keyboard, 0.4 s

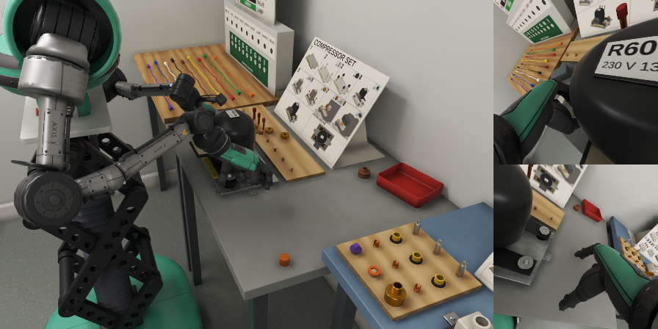R -12 606 833, 0 100 0, 98 0 20, 96, tips 15 -12 123, 23 102 126, 6 106 125, -10 40 66, -21 39 60. L -126 625 1120, 0 100 0, -30 0 -95, 26, tips 17 -26 124, 24 -67 125, 6 -67 125, -10 -40 64, -21 -39 57. Base. Camera 1485, 0 55 84, 100 1 0

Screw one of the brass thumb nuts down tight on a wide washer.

L> a1 q1 x17 thumb 1 -17 -4 index -2 7 -3 middle 0 6 -2 ring 0 -1 -2 little 0 -1 -2
